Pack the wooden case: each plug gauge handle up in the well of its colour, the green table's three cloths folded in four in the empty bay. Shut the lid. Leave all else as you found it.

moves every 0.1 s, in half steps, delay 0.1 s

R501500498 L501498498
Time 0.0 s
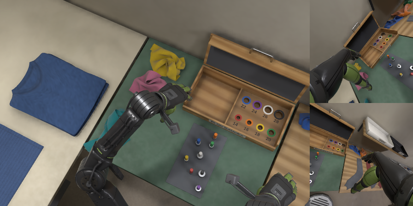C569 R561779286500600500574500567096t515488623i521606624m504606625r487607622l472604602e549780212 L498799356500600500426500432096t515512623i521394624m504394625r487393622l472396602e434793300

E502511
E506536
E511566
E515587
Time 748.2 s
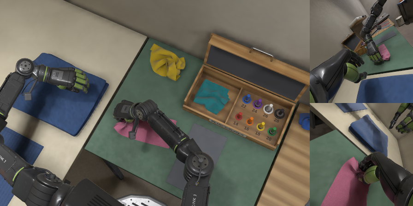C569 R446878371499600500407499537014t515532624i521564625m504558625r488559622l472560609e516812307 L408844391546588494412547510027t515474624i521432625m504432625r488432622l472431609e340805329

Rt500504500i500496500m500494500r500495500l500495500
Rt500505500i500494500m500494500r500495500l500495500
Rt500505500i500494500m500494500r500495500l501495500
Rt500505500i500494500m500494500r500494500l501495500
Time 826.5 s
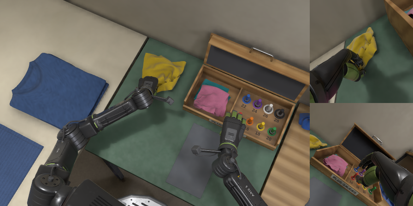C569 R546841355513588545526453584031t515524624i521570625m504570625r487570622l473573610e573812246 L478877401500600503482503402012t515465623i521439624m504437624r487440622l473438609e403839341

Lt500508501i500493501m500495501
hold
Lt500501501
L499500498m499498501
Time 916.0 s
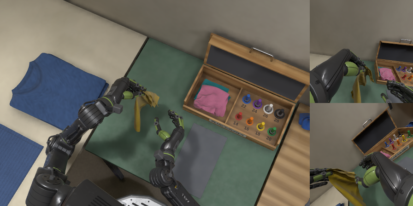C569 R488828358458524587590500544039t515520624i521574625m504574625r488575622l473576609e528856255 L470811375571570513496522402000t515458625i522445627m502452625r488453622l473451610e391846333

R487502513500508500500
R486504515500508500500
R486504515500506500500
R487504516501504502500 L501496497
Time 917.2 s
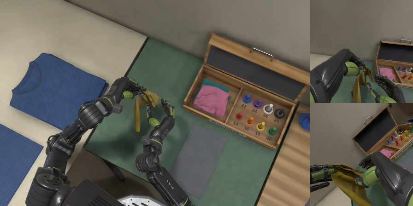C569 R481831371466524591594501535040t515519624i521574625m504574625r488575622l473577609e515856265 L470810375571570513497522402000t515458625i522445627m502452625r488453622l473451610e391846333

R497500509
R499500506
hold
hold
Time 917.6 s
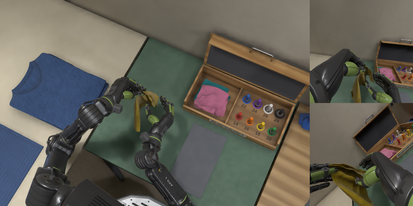C569 R480832373466524591594501535040t515519624i521574625m504574625r488575622l473577609e514856267 L470810375571570513497522402000t515458625i522445627m502452625r488453622l473451610e391846333

hold
R501498497
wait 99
Rt500505500i500496500m500495500r500495500l500496500
hold
Ri500496500m500495500r500495500l500496500
Rt500503500i500496500m500495500r500495500l500495500
Rt500503500i500496500m500495500r500495500
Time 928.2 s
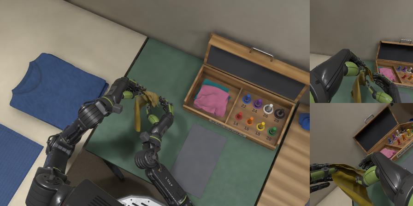C569 R480832373466524591594501535031t515524624i521570625m504569625r488570621l473573609e514856267 L470810375571570513497522402000t515457625i522445627m502452625r488453622l473451610e391846333

Ri500496500m500495500r500495500l500495500
Rt500503500i500496500m500495500r500495500l500495500
Rt500503500i500496500m500495500r500495500l500495500
Rt500503500i500496500m500495500r500495500l500495500
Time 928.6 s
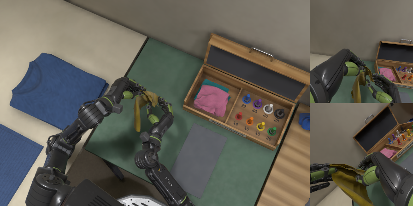C569 R480832373466524591594501535024t515526624i521566625m504564625r488565622l472568609e514856267 L470810375571570513497522402000t515457625i522445627m502452625r488453622l473451610e391846333

Rt500503500i500496500m500495500r500495500l500495500
Rt500504500i500496500m500495500r500495500l500495500
Ri500495500m500495500r500495500l500494500
Rt500504500i500495500m500495500r500495500l500494500
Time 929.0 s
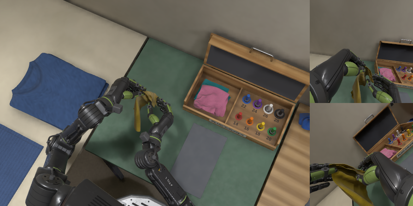C569 R480832373466524591594501535014t515530624i521560625m504557625r488558622l472561609e514856267 L470810375571570513497522402000t515457625i522445627m502452625r488453622l473451610e391846333

Rt500504500i500495500m500495500r500495500l500494500
Rt500504500i500495500m500494500r500495500l500494500
Rt499504500i500495500m500494500r500495500l500494500
Rt499504501i500495500r500495500
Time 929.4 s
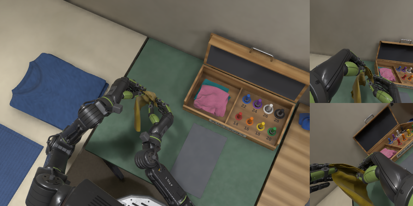C569 R480832373466524591594501535003t516535624i521555625m504551626r488552622l472553610e514856267 L470810375571570513497522402000t515457625i522445627m502452625r488453622l473451610e391846333

Rt500505500i500494499
Rt500507499i500494498
Rt500509499
Rt501512497i499494498m500496498
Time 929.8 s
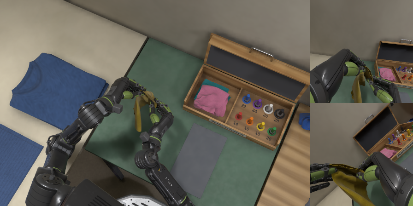C569 R480832373466524591594501535000t515536625i521551626m504548627r488547622l472549609e514856267 L470810375571570513497522402000t515457625i522445627m502452625r488453622l473451610e391846333

Rt503525490i498487495m501492495
Rt505537481i497479490m501488493
Rt505539479i497477489m502488493
hold
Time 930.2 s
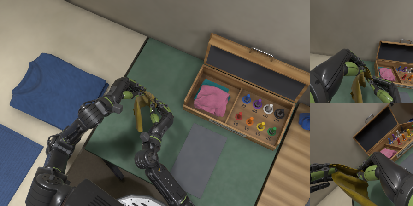C569 R480832373466524591594501535000t515538625i521550626m505548626r488547622l472549609e514856267 L470810375571570513496522402000t515457625i522445627m502452625r488453622l473451610e391846333

hold
hold
Rm503490494
hold
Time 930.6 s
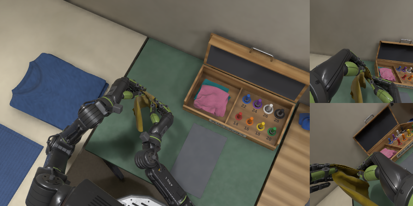C569 R480832373466524591594501535000t514540625i522550625m502547626r488547622l472549609e514856267 L470810375570570513496522402000t515457625i522445627m502452625r488453622l473451610e391846333

hold
hold
hold
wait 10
R505496497499498498500 L503496498
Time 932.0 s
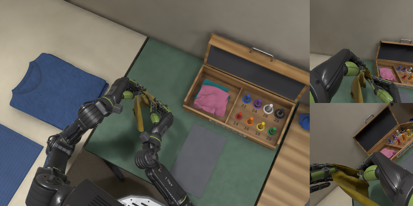C569 R480832373466524591594501535000t515540625i522550625m503547626r488547622l472549609e514856267 L470810375571570513496522402000t515457625i522445627m502452625r488453622l473451610e391846333

R507492495498496497500 L508494497503502501500
R513488494497496495500 L513492498503504501500
R517484493494494495500 L518490498503506501500
R520482494492490491500 L522488497504506502500
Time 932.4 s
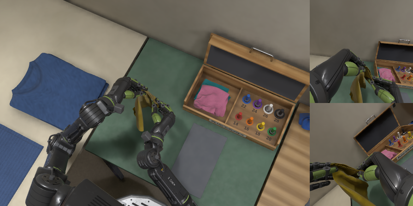C569 R482831372464527589593499538000t515540625i522550626m503547626r488547622l472549609e516855267 L471810375571570513494523403000t515457625i522445627m502452625r488453622l473451610e392845334

R520480494492488491500 L522488497502508503500
R523480494492488491500e543480514 L524490496502508503500
R522478493490490490500 L525490497504506502500
R522478493490490490500 L525490497504506502500
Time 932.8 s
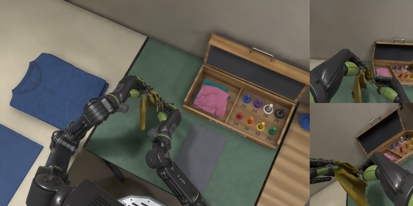C569 R486827372459536584589496546000t515540625i522550626m503547626r488547622l472549609e524852269 L476808375570571510489525404000t515457625i522445627m502452625r488453622l473451610e395843337

R522478493490488490500 L524490496504506502500
R524478493492488488500 L524492496504506502500
R526480492492490488500 L524492496504506502500
R526478492492490488500 L525494495503506501500
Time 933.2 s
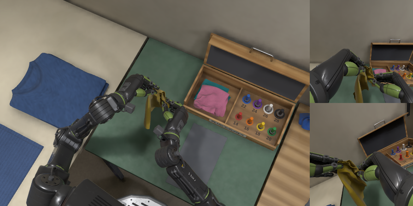C569 R491824370455545577584492553000t515540624i522550626m503547626r488547622l472549609e532847271 L482806375569572509484528405000t515457625i522445627m502452625r488453622l473451610e399842339

R524478493492490488500 L524496496503506501500
R524482493492490488500 L524496496504504502500
R526482492492490488500e540468502 L524496496504504502500
R527482494492490488500e542466501 L525496497501504502500
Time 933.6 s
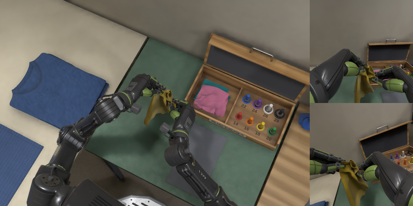C569 R496820369454553572580489559000t515541624i522550626m503547626r488547622l472549609e540842272 L486806374568573508480529406000t515457625i522445627m502452625r488453622l473451610e402840340

R527482494492490488500 L525496495501504502500
R529484492494490487500 L525496495503504501500
R529482492495490486500 L524496496503504501500
R529482492495490486500 L522496497503504501500
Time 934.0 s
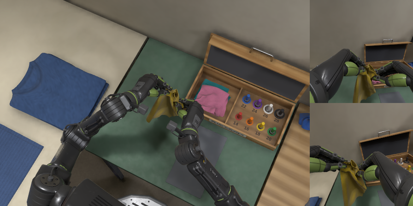C569 R503817367454562564573484567000t514541624i522550626m503548626r488547622l472549609e548835272 L493806374568573507477531408000t515457625i522445627m502452625r488453622l473451610e406839341

R530484494497490488500 L524496496503504501500
R532484493498492487500 L524496496
R530484491497492485500 L524498496501502502500
R530484491497492485500 L524498496504504502500
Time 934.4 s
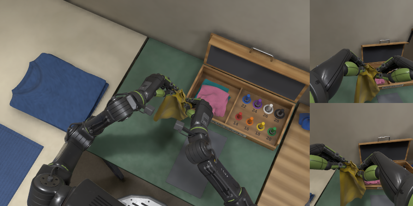C569 R509814366457568559566479572000t514541624i522550626m503548626r488547622l472549609e554830270 L498805373567574507474532409000t515457625i522445627m502452625r488453622l473451610e410838341

R532486493498492487500 L523496494504504502500
R530486494498492487500 L522496497503504501500
R529486492497494485500 L522498497503504501500
R529486492497494485500 L524498496e511490509
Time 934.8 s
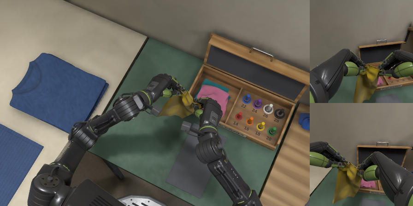C569 R517812365461573555559474576000t514541624i522550626m503548626r488547622l472549609e560824267 L504805373566575506471534410000t515457625i522445627m502452625r488453622l473451610e414837342

R530486494497492485500e526472485 L523496494501502502500e506484513
R530486494500492486500 L522496497501502502500e505484514
R532488493500492486500 L522496497503504501500e505486511
R532490493500494486500 L521500495e509490506
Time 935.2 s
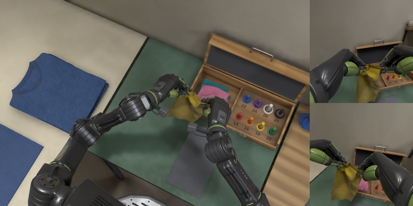C569 R523810364465578553553470579000t514541624i522550626m503548626r488547622l472549609e565819264 L508805372566575506469534411000t515457625i522445627m502452625r488453622l473451610e416834344

R530486494500494486500 L521498498502502499500
R529488492500494486500 L522496497503504501500e511490505
R530488491500496486500 L521498498e507484510
R527488494500496486500 L518498498e505484511
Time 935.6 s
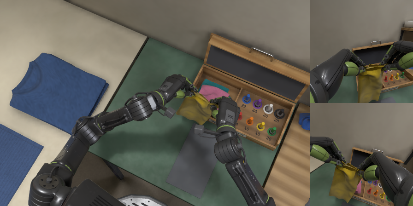C569 R531808362472582550544464582000t514541624i522551626m503548626r488547622l472549609e568815260 L515805371565575505466535413000t515457625i522445627m502452625r488453622l473451610e418832345

R523490494501496487500 L514498500502502499500e502486511
R517492496502496492500 L509498499
R512494497501498494500 L504498499501500502500
R505494497 L500498500
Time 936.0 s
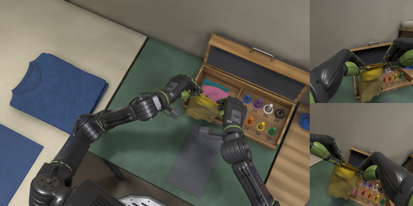C569 R536807362477583550539461583000t514542624i522551626m503548626r488547622l472549609e571812258 L518805371566575505465536414000t515457625i522445627m502452625r488453622l473451610e419829347

R501496497499500498500
hold
hold
hold
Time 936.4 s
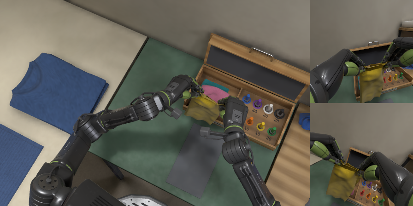C569 R536806361478584550538461584000t514542624i522551626m503548626r488547622l472549609e571811257 L519805371565576505465536414000t515457625i522445627m502452625r488453622l473451610e420829347

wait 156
R500496500 L495498503e495494506
R502496503 L497498507e491488511
R503496508 L500498510e491486511
R504498509 L503498512e493484512
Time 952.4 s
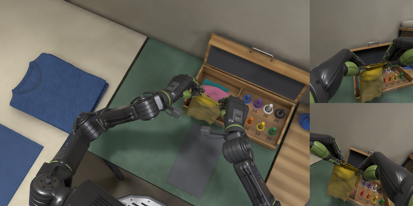C569 R537806362478584550538461584000t514542624i522551626m503548626r488547622l472549609e571811258 L519805371565576505465536414000t515457625i522445627m502452625r488453622l473451610e419828348

R508498512 L506500515
R509498513503500501500 L507498517
R509496513 L509498516502498499500
R509496513 L507498514
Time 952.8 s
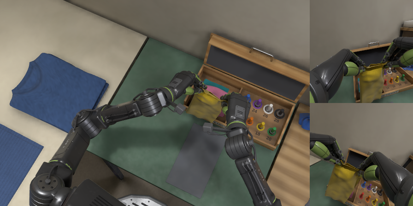C569 R539806365478583550538460583000t514542624i522551626m503548626r488547622l472549609e570811259 L522805374565576505465536414000t515457625i522445627m502452625r488453622l473451610e419825350

R507496514 L507500514
R507498514 L506500515
R507498514 L507500517e502488506
R509498516 L509498516e500482510
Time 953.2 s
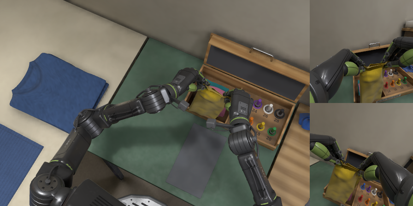C569 R542807369478583550538460583000t514542624i522551626m503548626r488547622l472549609e570811260 L525805378565576506466537414000t515457625i522445627m502452625r488453622l473451610e421824350

R507498517 L507500517e498482511
R506500515 L505502518e497486509
R505504514502500499500 L504504517e501490504
R505504514 L505504514
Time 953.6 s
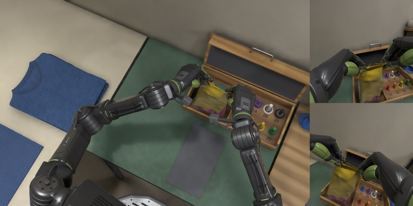C569 R544807373478583551538460583000t514542624i522551626m503548626r488547622l472549609e569811263 L527806382565576506466537414000t515457625i522445627m502452625r488453622l473451610e421821352

R506506513 L505506514
R505508511 L505508514
R504512509 L502512511
R500514507 L500514507
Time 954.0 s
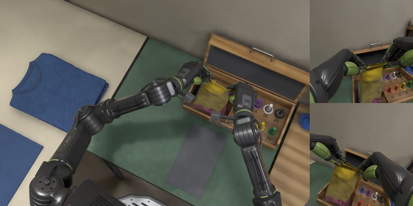C569 R545809376478583551538459583000t514542624i522551626m503548626r488547622l472549609e568812264 L529808385565576506466537414000t515457625i522445627m502452625r488453622l473451610e421820352

R498512504 L498516504
R498510501 L497514502
R499508498 L496510501
R499506498 L496506501
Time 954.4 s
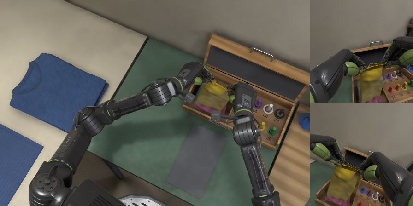C569 R546812377478583551538459583000t514542624i522551626m503548626r488547622l472549609e567813264 L529811386565576506466537413000t515457625i522445627m502452625r488453622l473451610e421822351

hold
L497498499
hold
hold
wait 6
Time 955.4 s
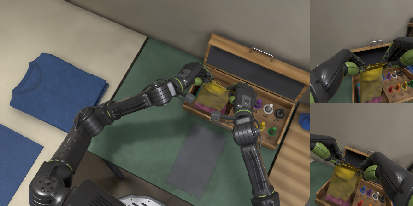C569 R546813377478583551538459583000t514542624i522551626m503548626r488547622l472549609e567814264 L529812386565576506466537414000t515457625i522445627m502452625r488453622l473451610e421822351

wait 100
R497500499 L497502499502500499500
R496502501502502499500 L496504501
R496506501 L497508502501498497500
R497506502 L497508502
R499508503502500499500 L498508501502498499500
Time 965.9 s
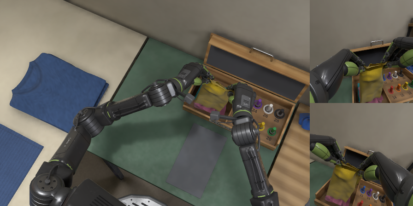C569 R546814377479583552539458582000t514542624i522551626m503548626r488547622l472549609e567815264 L529813386566575507467538414000t515457625i522445627m502452625r488453622l473451610e421823350

R499508503 L498508504
R499508503502502499500 L499508503502498499500
R498506504 L499508506
R498506504503500501500 L499508506502500499500
